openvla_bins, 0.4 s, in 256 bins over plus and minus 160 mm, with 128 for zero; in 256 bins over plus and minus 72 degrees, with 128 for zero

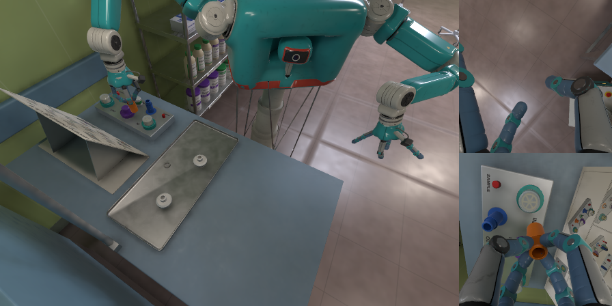R -371 -201 812, -3 60 80, -91 33 -27, 14, tips 0 -12 122, 16 0 123, 0 16 123, -12 0 121. L 533 -6 753, 28 74 61, -66 61 -43, 36, tips 0 25 124, 96 0 108, 0 -24 123, -96 0 108. Base. Camera 1578, 3 -59 -81

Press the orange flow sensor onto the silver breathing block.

91 75 167 127 138 141 1 128 128 129 128 128 128 128 127 128 128 128 129 128 128 128 128 128 128 73 128 128 128 128 128 128 128 128 128 128 128 128 128 128 128
